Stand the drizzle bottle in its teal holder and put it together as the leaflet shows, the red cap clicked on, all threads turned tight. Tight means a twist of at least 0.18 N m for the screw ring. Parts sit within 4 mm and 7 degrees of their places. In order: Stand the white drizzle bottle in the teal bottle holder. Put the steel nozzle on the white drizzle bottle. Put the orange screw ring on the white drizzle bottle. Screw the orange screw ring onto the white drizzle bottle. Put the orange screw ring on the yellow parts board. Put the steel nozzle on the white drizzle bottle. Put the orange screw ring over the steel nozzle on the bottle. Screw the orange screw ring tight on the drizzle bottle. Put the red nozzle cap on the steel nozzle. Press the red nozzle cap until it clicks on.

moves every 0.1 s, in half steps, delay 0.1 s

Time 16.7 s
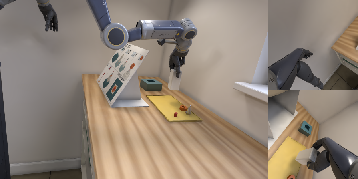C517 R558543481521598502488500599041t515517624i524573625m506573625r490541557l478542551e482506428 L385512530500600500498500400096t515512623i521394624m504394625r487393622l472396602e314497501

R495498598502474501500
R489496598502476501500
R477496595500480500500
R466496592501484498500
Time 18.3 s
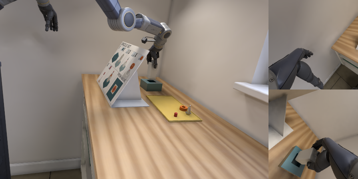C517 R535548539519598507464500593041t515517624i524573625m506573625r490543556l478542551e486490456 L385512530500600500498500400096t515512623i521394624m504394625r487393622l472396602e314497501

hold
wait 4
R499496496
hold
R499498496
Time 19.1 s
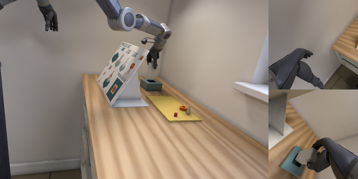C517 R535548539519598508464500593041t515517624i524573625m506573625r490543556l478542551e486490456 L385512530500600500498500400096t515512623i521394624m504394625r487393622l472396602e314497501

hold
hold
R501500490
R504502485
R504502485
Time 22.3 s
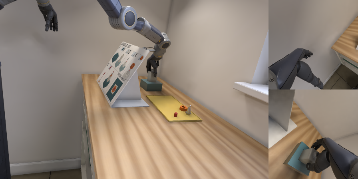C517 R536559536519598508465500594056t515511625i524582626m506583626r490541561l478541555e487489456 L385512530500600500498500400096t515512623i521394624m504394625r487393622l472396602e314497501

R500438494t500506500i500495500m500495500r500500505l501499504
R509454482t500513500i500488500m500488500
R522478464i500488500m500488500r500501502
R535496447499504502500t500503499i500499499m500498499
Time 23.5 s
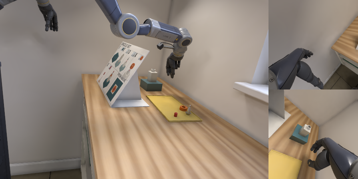C517 R560552503513599504494497600029t515526624i524570625m506570625r490540565l479539559e490497440 L385512530500600500498500400096t515512623i521394624m504394625r487393622l472396602e314497501

R533510405498530506500
R523510403500528506500t500498500
R516510401500528506500
R512510400498528506500
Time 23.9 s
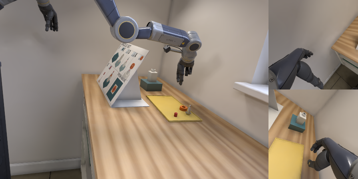C517 R567555482508600502516497599033t515523624i524571625m506571625r490540566l479539559e489500432 L385512530500600500498500400096t515512623i521394624m504394625r487393622l472396602e314497501

R512510400498528506500
R510510406500526506500
R508512413500524506500
R508514423498520506500
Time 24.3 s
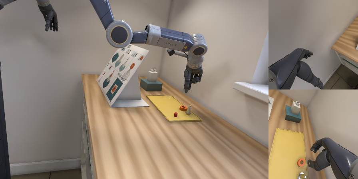C517 R570558460503600501537498593033t515523624i524571625m506571625r490540566l479539559e486504425 L385512530500600500498500400096t515512623i521394624m504394625r487393622l472396602e314497501

R506514437499514504500
R505516458
R502520476500502500500
R499516487
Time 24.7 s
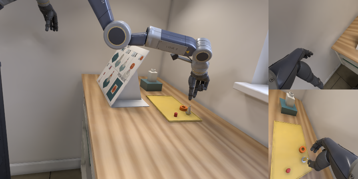C517 R572561446500600500547500588033t515523624i524571625m506571625r490540566l479539559e486504421 L385512530500600500498500400096t515512623i521394624m504394625r487393622l472396602e314497501

R499512496
R498508499
R496506499
R496502499
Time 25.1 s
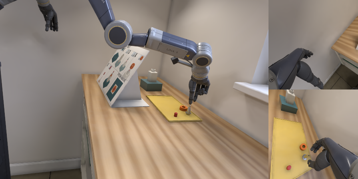C517 R572565445500600500547500588033t515523624i524571625m506571625r490540566l479539559e487504420 L385512530500600500498500400096t515512623i521394624m504394625r487393622l472396602e314497501

hold
hold
R498498499
hold
R498498501
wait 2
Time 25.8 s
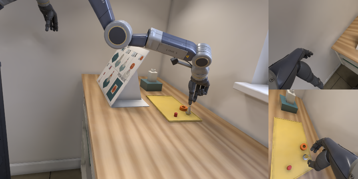C517 R572565445500600500547500588033t515523624i524571625m506571625r490540566l479539559e487504420 L385512530500600500498500400096t515512623i521394624m504394625r487393622l472396602e314497501

hold
R498516501t500501500i500501500
R499532504t500505499i500499500m500498500r500500499l500500499
R499540504t500503500i500498500m500497500r499500500l500500501
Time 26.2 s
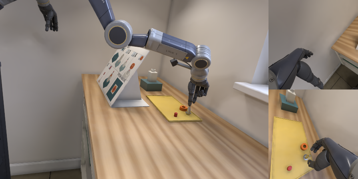C517 R572568445500600500547500588032t515524624i524571625m506571625r490540566l479539559e487504420 L385512530500600500498500400096t515512623i521394624m504394625r487393622l472396602e314497501

R499542502t500502500i500499500m500499500r499500500l500500501
R498536499t500506499i500497500m500498499r500500498l500500499
R499524498t500499500i500501500m500499500r501500500l500500499
R499510498t500504500i500498500m500497500r501500499
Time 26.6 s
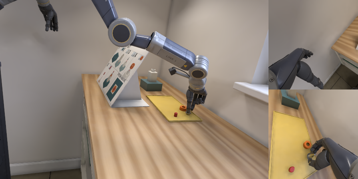C517 R572577446500600500547500588024t515529623i524569625m506568624r490540565l479539559e490502420 L385512530500600500498500400096t515512623i521394624m504394625r487393622l472396602e314497501

Rt500499500i500500501m500501500r500500501l500500501
R496500499t500504500i500497500m500499500r500500499l501500500
Rt500501501i500497500m500497501r500500501l500500501
Rt500502501i500494500
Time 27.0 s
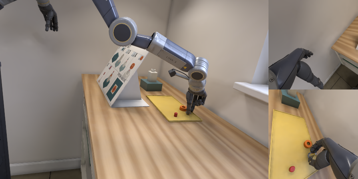C517 R572578446500600500547500588022t515530624i524567625m506567625r490540565l479539559e491501420 L385512530500600500498500400096t515512623i521394624m504394625r487393622l472396602e314497501

Rt500503500m500496500
Rt500505500i500495500m500494500
Ri500494500
Rt500504500i500494500m500498500
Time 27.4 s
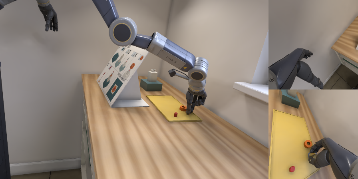C517 R572578446500600500547500588013t515533625i524562626m506561626r490540566l478539560e491501420 L385512530500600500498500400096t515512623i521394624m504394625r487393622l472396602e314497501

Rt500500499i500493499m500500499
Rt500504499i500497499m500497499
Rt501510497i499496498m500495498r500500499l501500498
Rt502515496i498495498m500493498r500500497
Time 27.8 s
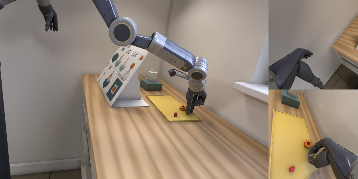C517 R572578446500600500547500588012t515532625i524558626m506560625r490540566l478539560e491501420 L385512530500600500498500400096t515512623i521394624m504394625r487393622l472396602e314497501

Rt502516495i498494498m499493497l501501497
Rt502513496i499495498r500500497
Rt502514496i499493498m500492497r500500497l501500497
Rr500500497l500500498
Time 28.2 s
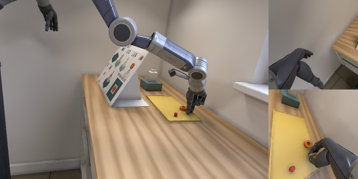C517 R572578446500600500547500588010t515534624i524559626m506560626r490540562l479540557e491501420 L385512530500600500498500400096t515512623i521394624m504394625r487393622l472396602e314497501

Rt502512496i498494498m500493497r500500497l500500498
R498496499t502513496i498493497m499492496r500500497l500500498
R495478505500498500500l500501498
R492456514500496500500t501511497i499493498m500493497r500501498l500501498
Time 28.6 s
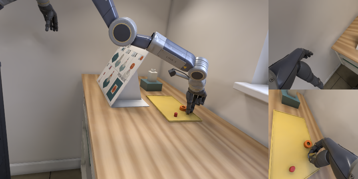C517 R572576446500600500547500588009t515535624i524559625m506560626r491540559l479540553e489502420 L385512530500600500498500400096t515512623i521394624m504394625r487393622l472396602e314497501

R485446535500488500500t501509497i499494498m500494497l500501498
R475446557500478500500r499501499
R468454574500474500500r499501499l500501499
R463462585500470500500t501511497
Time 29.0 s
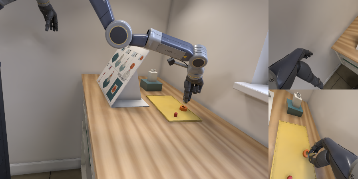C517 R568566456500600500536500593010t515534624i524558625m506559625r490541557l478541551e487504423 L385512530500600500498500400096t515512623i521394624m504394625r487393622l472396602e314497502

R462466591500468500500m500494497r500501499e503494519
R461466593502468501500t501510498i499495499r500501499
R462468591502468501500r500502499
R462468591500468500500
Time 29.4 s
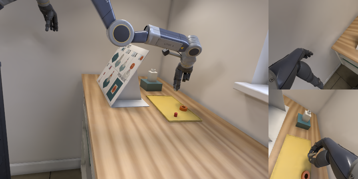C517 R559558479500600500510500600007t515535625i524560626m506556624r490543556l478542551e487502429 L385512530500600500498500400096t515512623i521394624m504394625r487393622l472396602e314497501

R462468591500468500500t502507498i498493498m500500501
R462466591502470501500t502508497i498492497
R460466591502480501500m500499500
R462466591500490500500
